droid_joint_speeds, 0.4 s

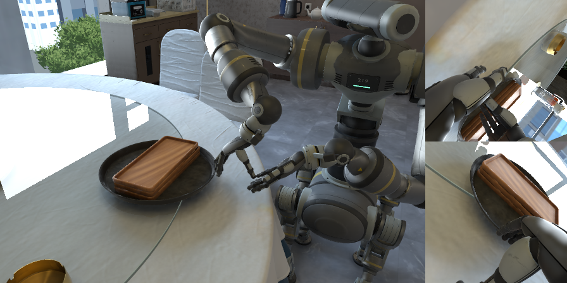R joints -28 138 46 114 -96 83 -28, 636 -241 61, 3 17 -98, 10 -98 -17, 81, tips 13 -11 103, 17 88 104, 3 90 105, -10 90 102, -24 88 86. L joints 60 9 -48 113 34 -46 165, 627 -179 125, 32 -87 39, -32 29 90, 40, tips 57 -74 73, 29 -123 78, 5 -129 85, -19 -125 78, -41 -104 69. Torso joints 118. Camera 1337 66 553, -78 -42 -46, -48 88 1

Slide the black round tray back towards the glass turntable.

[-0.18, -0.06, -0.03, -0.06, -0.18, -0.09, 0.00, 0.00, 0.000, 0.000, 0.000, 0.000, 0.000, 0.000, 0.000, 0.000, 0.000, 0.000, 0.000, 0.000, 0.000, 0.000, 0.000, -0.01, 0.00, 0.00, 0.00, 0.00, 0.01, 0.00, 0.49, 0.000, 0.000, 0.000, 0.000, 0.000, 0.000, 0.002, -0.005, -0.004, 0.000, 0.000, 0.000, 0.000, 0.000, 0.000, 0.002]
